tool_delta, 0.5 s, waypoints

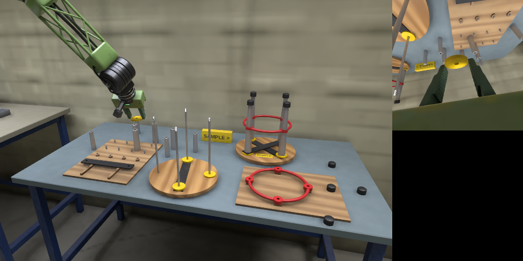R -247 352 1040, 6 81 58, -99 -1 11, 46. Base. Camera 584, -1 37 93, 100 2 0

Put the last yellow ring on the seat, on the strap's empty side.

R519411426512500516490 B500500500
